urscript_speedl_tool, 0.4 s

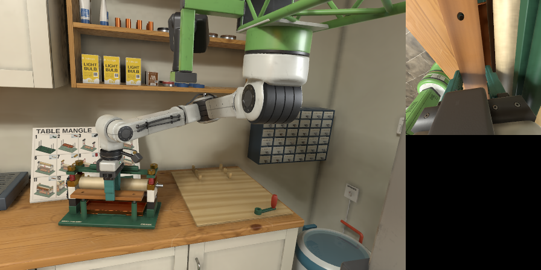R -277 404 783, 1 100 0, -2 0 100, 49. Base. Camera 1423, 1 23 97, 100 -6 0

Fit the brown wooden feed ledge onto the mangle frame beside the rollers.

speedl(in_tool([0.000, 0.000, 0.015, 0.00, 0.00, 0.00]), a=5)
rq_move(149)
set_base([0.000, 0.000, 0.000])
